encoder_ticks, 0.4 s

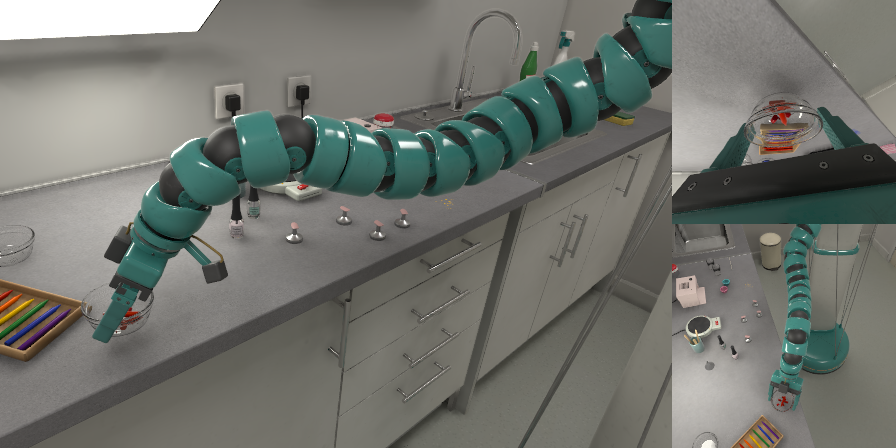R joints 42 20 -24 10 -32 -26 16, 847 -320 54, 47 -18 -86, 36 93 0, 90. Torso joints 760. Camera 840 279 497, -41 -78 -48, -90 43 7
2525,2274,1772,2158,1689,1756,2234,90,760

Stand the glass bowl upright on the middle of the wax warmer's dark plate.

2546,2265,1739,2216,1623,1691,2142,84,761
